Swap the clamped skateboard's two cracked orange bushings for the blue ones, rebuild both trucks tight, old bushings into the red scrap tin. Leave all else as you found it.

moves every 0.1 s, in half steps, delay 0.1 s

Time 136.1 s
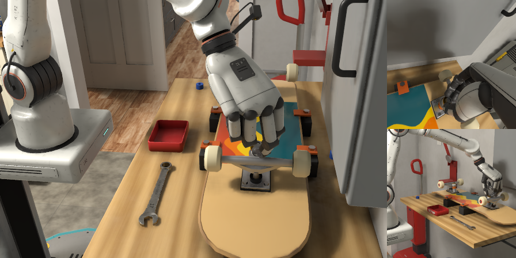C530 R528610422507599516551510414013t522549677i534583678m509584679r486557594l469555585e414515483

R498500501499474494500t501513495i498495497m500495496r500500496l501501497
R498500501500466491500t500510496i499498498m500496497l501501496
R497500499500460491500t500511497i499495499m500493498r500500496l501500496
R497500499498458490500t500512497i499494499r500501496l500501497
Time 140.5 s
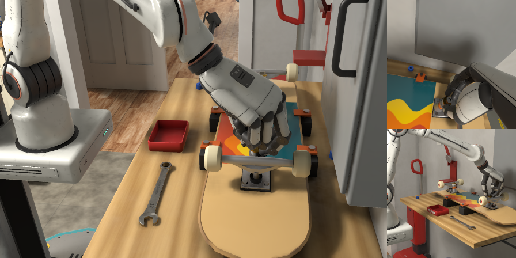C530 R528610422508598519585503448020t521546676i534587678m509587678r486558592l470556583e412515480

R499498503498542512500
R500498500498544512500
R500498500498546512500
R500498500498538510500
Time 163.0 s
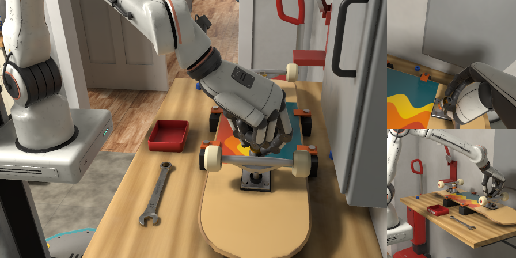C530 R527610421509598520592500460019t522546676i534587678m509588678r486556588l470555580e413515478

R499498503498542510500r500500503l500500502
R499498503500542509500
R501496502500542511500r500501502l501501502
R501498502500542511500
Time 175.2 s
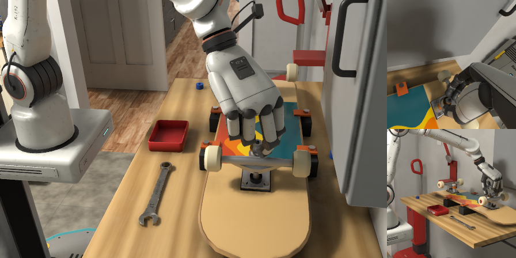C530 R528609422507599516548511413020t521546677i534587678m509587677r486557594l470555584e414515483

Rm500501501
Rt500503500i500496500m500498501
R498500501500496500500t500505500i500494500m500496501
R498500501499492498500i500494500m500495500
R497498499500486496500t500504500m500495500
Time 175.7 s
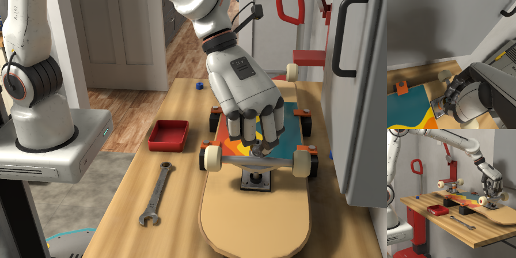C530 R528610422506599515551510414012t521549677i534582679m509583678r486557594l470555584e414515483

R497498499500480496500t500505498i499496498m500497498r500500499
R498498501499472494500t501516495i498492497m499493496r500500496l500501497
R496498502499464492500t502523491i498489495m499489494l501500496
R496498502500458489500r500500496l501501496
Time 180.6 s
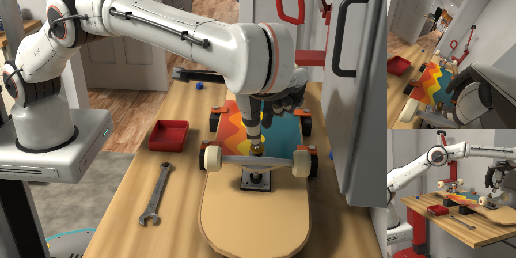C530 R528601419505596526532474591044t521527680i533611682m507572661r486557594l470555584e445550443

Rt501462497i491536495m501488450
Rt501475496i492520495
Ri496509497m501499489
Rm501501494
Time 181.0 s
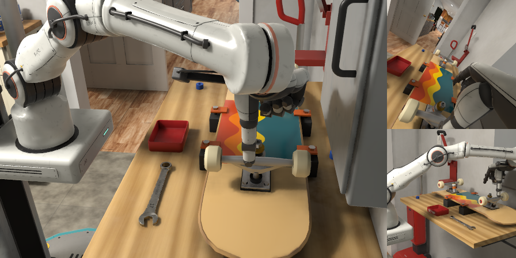C530 R528601419505596526532474591097t522485676i522648677m508560611r486557594l470555584e445550443

Rt500501500i499500500m500502495
R499498503499514503500t500507502i500494502
R497502503500536509500t500512501i500489502
R497502503501552513500t500515501i500488501
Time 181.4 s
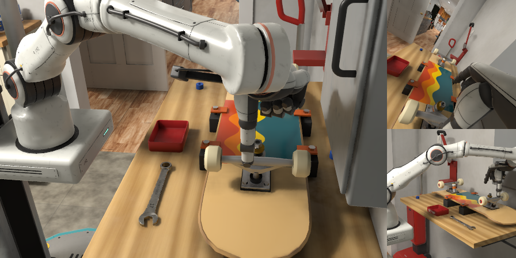C530 R528601419505597526539474588093t522489676i522645678m508562606r486557594l470555584e444549444

R498502505501558513500i500489500
R498502505501558513500t499510500i499490500
R498504505500560511500t499511500i499489500
R499504503498560512500t500511500i500489500
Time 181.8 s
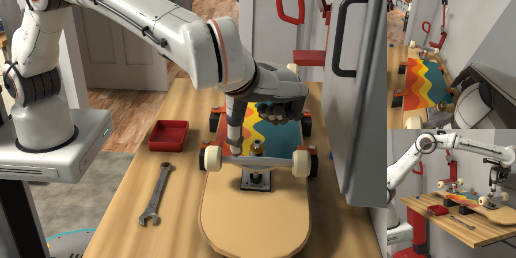C530 R528602419505597525574480564069t521505677i521628678m508562606r486557594l470555584e434535451

R498502505499560513500t500510500i500490500
R498502505499560513500t500509500i500489498
R498504505498560512500t500508496i500489491
R498504505498560512500t500508491i501488483
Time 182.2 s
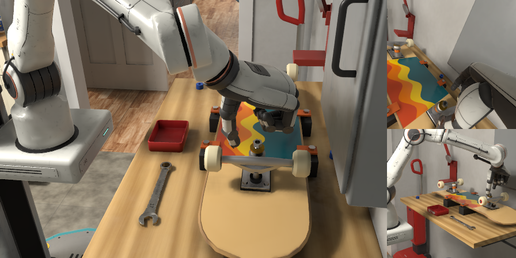C530 R528604420505597524596489525048t521518677i521613677m508562606r486557594l470555584e425524462

R498504505499560513500t501510484i502489482
R500504504499560513500i502490488
R500504504499556513500t501503491i502490495
R500504504497556514500t501506493
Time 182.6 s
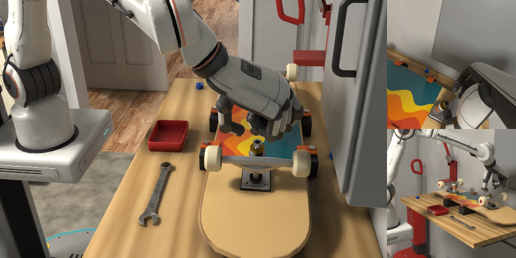C530 R528605420505597523598499481029t522530661i524598657m508562606r486557594l470555584e417518472

R499502503497552512500t502511495i501495500
R500502504498550512500i500495500
R500504504499548513500t501507499i500496500
R500504504499546513500t500502499i500497500
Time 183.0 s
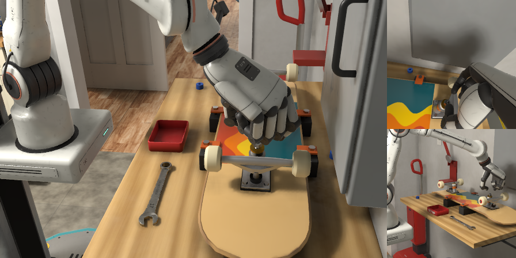C530 R528607421505597522581509442014t524541655i525590657m509562605r486557594l470555584e414516479

R499504503498544512500t500501500
R499506503498538510500t500502500
R500512504499528507500t500501500
R500516504498512505500t500502499i500496499m500500499r500500499l500500499
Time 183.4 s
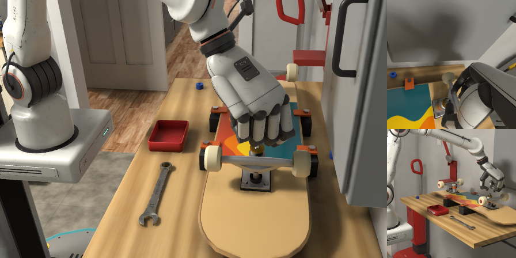C530 R529608421505598521561514422012t524543655i525590657m509562605r486557594l470555584e415516481

R500518504t500501500i500499500m501500500r500501500l501500500
R500518504t500502499i500497499
R498514505t500501500i500501500m500500501r500500501l500500501
R499508503
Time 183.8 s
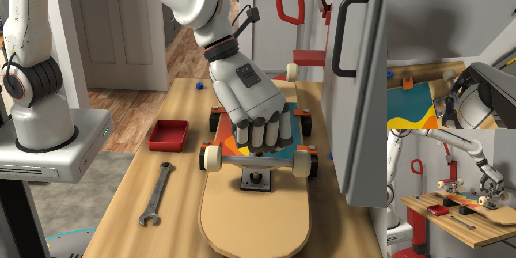C530 R529612422503598520559515421009t524544654i525587656m509562605r486558594l470555584e416516481

R498500501i500501500
hold
hold
Rt500505500i500495500
hold
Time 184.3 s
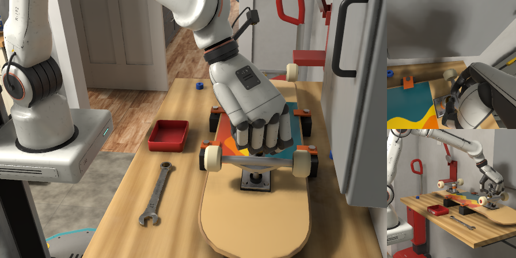C530 R529613422503598520560514421009t524545654i525588656m509561606r486557594l469555585e416516481

Ri501495500
Rt500503500i501495500
Ri501495500
Rt500499500i499500500
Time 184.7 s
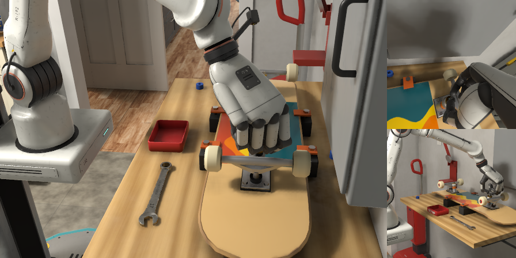C530 R529613422503598520560514421001t524549655i525583657m509561605r486557594l469555585e416516481

Rt500501499i500497498m500500499r500500498l501500499
Rt501505497i501494496m500500496r500500496l501501496
Rt501508496i502491495m500499495r500500496
Rt501507497m500500495r500500496l501501496
R498498501500498500500i501492496m500500495r500500496l501501496
R498498501501492497500t500504499i501494498m500500495r500500496
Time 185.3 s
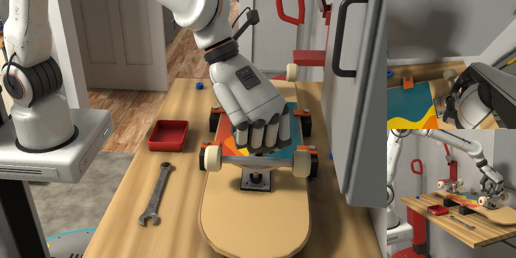C530 R529613422503598520560514421001t525550654i526582657m509561600r486557590l470556581e416516481

R498498501500482496500t500503499i501495498m500500496r500501496l500501497
R497498503499466492500m500500496r500501496l500501497
R497498503498456490500t501505498i501494497m500500496r499501496l500501497
R497498503500454489500i501493497m500501496r499501496l500501497
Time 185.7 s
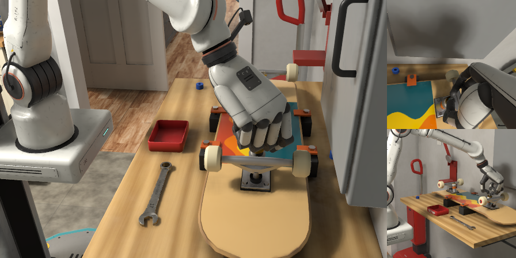C530 R529613422503598520571512430001t525550654i526582657m509561594r486558585l470558576e415516480

R496498502500454489500t501506497i501492496
R496498502499454487500t501507497m500502498r500502498l500501498
R496496502499450487500t501508496i502491495m500502498
R496496502501448487500r500502499
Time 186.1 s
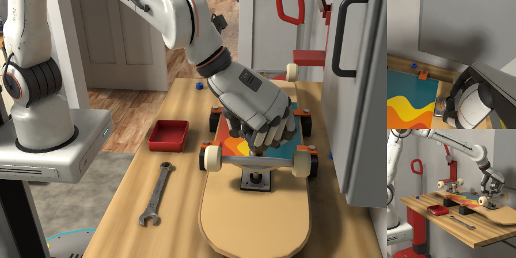C530 R528613422503598520593505464001t525550654i526582657m509563590r486559580l469559573e416517476

R496496502501446487500r499502499
R496496502500440485500i501491496
R496496502500438485500
R497494499499448487500
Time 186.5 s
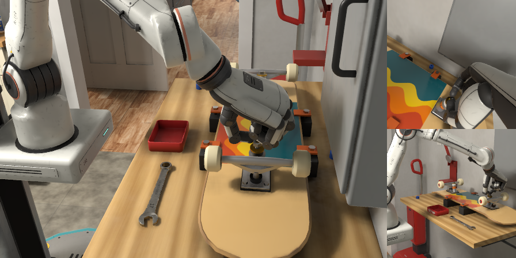C530 R528612423503598520600495506002t525550654i526582657m509564589r485561580l469560572e421521468

R497492499500462491500
R496490500502474495500
R497488497501480497500
R497486499499488498500
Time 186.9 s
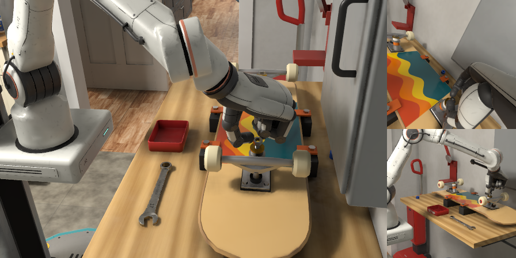C530 R528611422504598520594490532002t525550654i526582657m509564589r485561580l469560572e425524463

R497486499500494500500
Rt500507497i501492496
Rt500504498i501495497
R498498501i501496498
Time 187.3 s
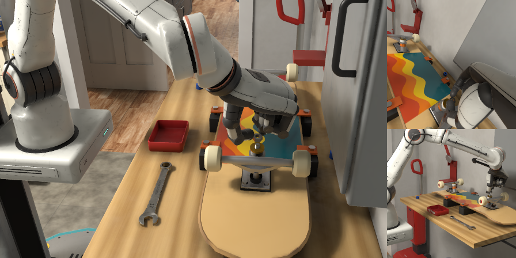C530 R528609422503598520593489536002t525549654i526582657m509564589r485561580l469560572e425524462

Rm500500501
R499498507l500499501
R503498527496500500500
R508498553492502501500
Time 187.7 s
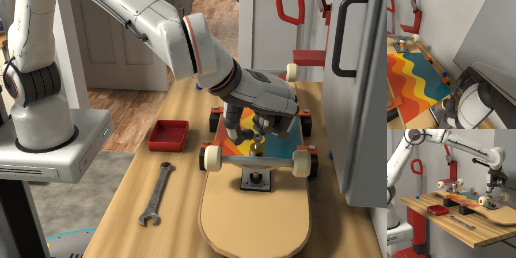C530 R528609423503598520593490536002t525549654i526582657m509564590r485561580l469559573e425524464

R513498580488502503500l501500500
R513500590486502502500
R513500597486502502500t501505498i501495498
R513502595486502502500t501506497i501494497
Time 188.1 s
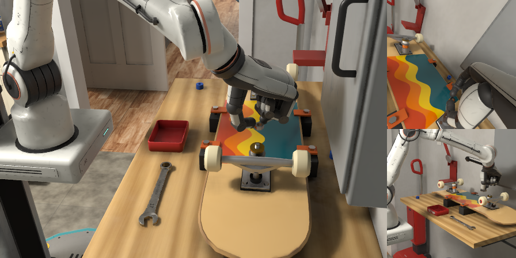C530 R531610439502599511593494536002t525549654i526582657m509564590r485561580l469559573e420518475

R513512595486502502500t501507497i501493497m500500499
R512524584487502501500t500508496i501492496
R510544568492502501500t500509496
R507562551496500500500t501509496
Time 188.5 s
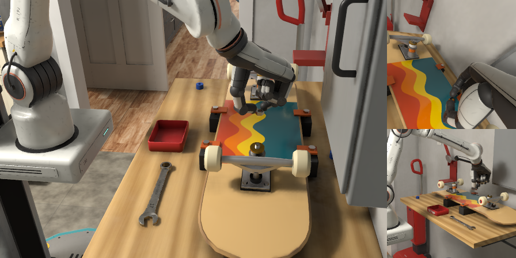C530 R534614457500600501594500534002t525549654i526582657m509564589r485561580l469559573e417516483

R504574540
R501572528
R499554513
R499532503
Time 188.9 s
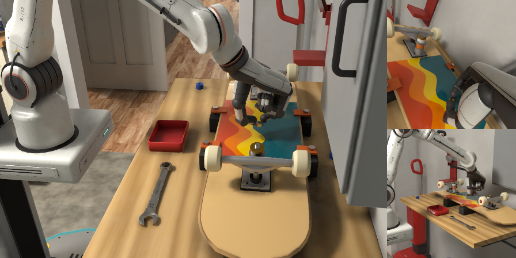C530 R536627465499600500594501534002t525549654i526582657m509564589r485561580l469559573e420517483

R497512499
Rt500506497i501494497l500501499
Rt500505498i501495498
Rt500506497i501494497
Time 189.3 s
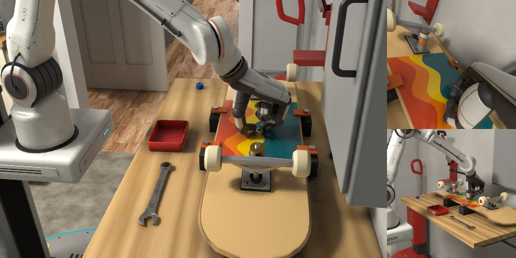C530 R536631465500600500594500534002t525549654i526582657m509564589r485561580l468560572e422518483

Rt500505498i501496498l501500500
Rt500501499i500499499
Rt500499500i500501500l500500501
Rt500498500i500502500
Rt500497500i500503500
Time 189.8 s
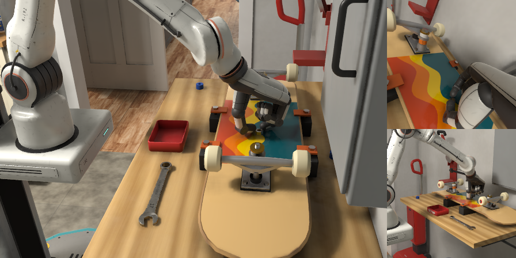C530 R536631465500600500594500534003t525549654i526582656m509564589r485561580l468560572e422518483

Rt500496500i499505500m500499503r500499502l501499501
Rt500491500i499509500m500499508r500500505l501498505
Rt499490500i498511500m500499508r500499506l502497508
Rt499493501i499508500m500500509r501495506l501499504
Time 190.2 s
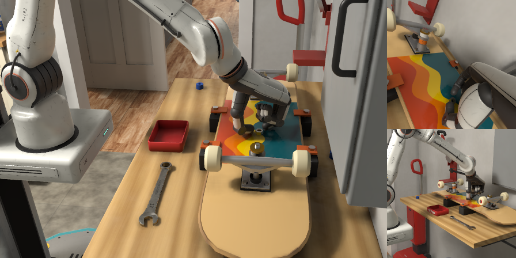C530 R536631465500600500594500534014t525542654i525590656m509563595r485561583l468558576e422518482

Rm500499508r501496506l502497505
Rm500499507r500498505l501498504
Rr500500503
Rr500500503l500500502
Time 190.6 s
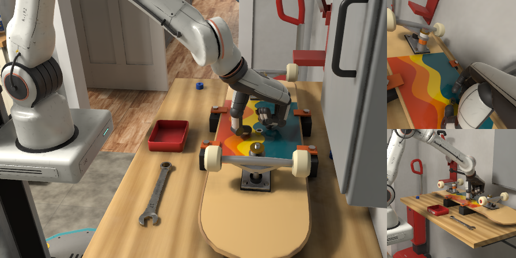C530 R536631465500600500594500534021t523537655i524596657m509562604r486557591l470555583e422518482

hold
R498494501l501501501
R498478501
R498458494500502500500
R495438478504510500500
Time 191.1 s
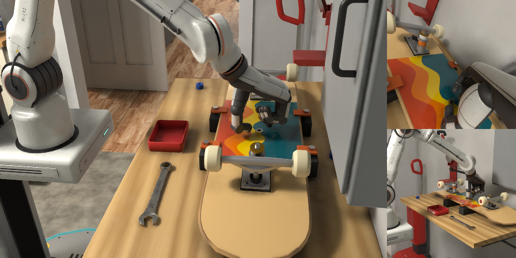C530 R536627465500600500594500534021t524537655i524596657m509562605r486557593l470556584e420517483

R492432456507520501500
R487440429512530502500
R484452409516538502500
R482462403518540501500
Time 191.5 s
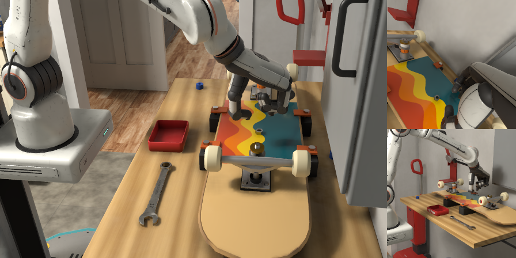C530 R533614452500600509599499513021t524537655i524596657m509562605r486557593l470556584e415516482

R483462401516540502500
R482470403514536503500
R482482403510532502500
R483506416505518502500
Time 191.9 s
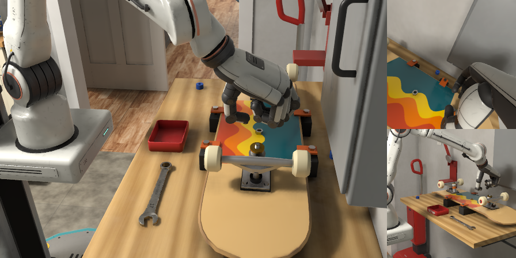C530 R530608433503598519599499488021t524537655i524596657m509562605r486557593l470556584e415516479

R487526434503508501500
R493536468
R498532494
R501518506
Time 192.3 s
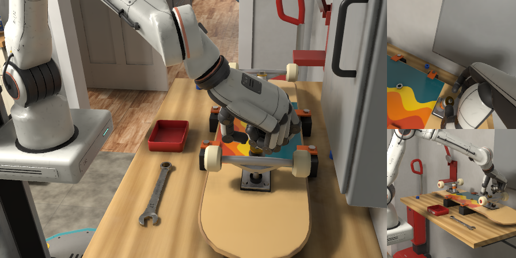C530 R528614422504598522598500482021t524537655i524596657m509562605r486557593l470556584e418518472

R500506504
hold
hold
Rt501504500i501497500
Rt501505499i501495500
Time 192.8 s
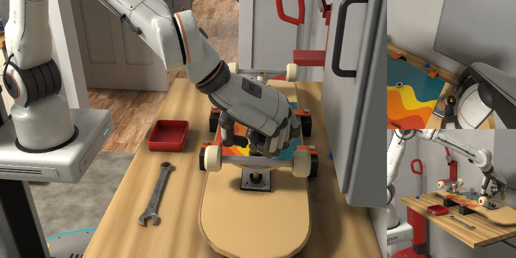C530 R529615423504598521598500482021t524537655i524596657m509562605r486557593l470556584e418518473

hold
Rt500503500i500495500
Ri500495500
Ri500495500
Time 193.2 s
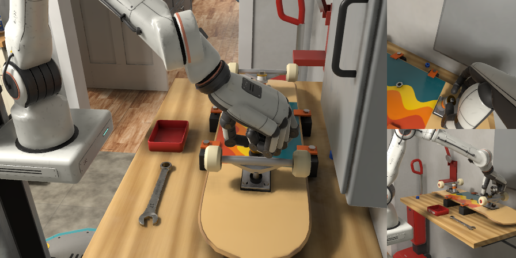C530 R529615423504598521598500482013t524542654i525591657m509562605r486557593l470556584e418518473

Rt500503500i501495500
Rt500503500i501495500
Rt500504500i500498500
Rt500501499i500498499r500501500
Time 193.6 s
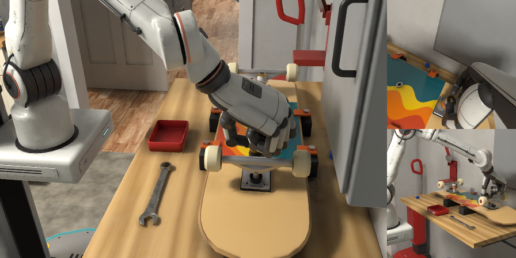C530 R529615423504598521598500482009t524544655i525586657m509562605r486557593l470556584e418518473

Rt501503497i501496497m500500496r500501497l500500497
Rt501504497i501495497m500499495r500500496l501500496
R498496501t501505498i501494498m500500495r500500496
R497484499m500500495r500500496l501501496
